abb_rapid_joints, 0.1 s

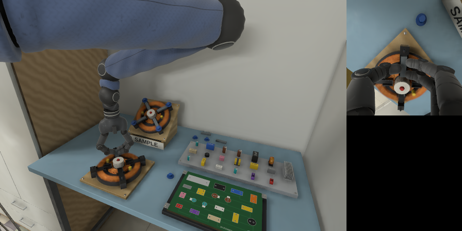R joints 91 27 -117 122 -68 -13 -142, 551 -114 58, -1 -1 -100, 81 -58 0, 7, tips 0 -17 159, 15 13 161, -15 13 161. Torso joints 843. Base. Camera 87 -697 583, 76 48 -44, 54 -84 1
MoveAbsJ [91.0,27.3,-117.4,122.2,-68.4,-12.9,-142.2], vmax, fine, tool0;
g_MoveTo 6.9;
Set_thumb [0.0,-16.8,159.1];
Set_index [15.2,12.6,160.8];
Set_middle [-15.2,12.6,160.6];
Set_torso [843.3];
Set_base [0.0,0.0,0.0];

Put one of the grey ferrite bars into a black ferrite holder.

MoveAbsJ [90.7,27.3,-117.5,122.0,-68.3,-13.2,-142.3], vmax, fine, tool0;
g_MoveTo 0.0;
Set_thumb [0.0,-11.2,155.7];
Set_index [15.2,8.5,158.0];
Set_middle [-15.2,8.6,157.8];
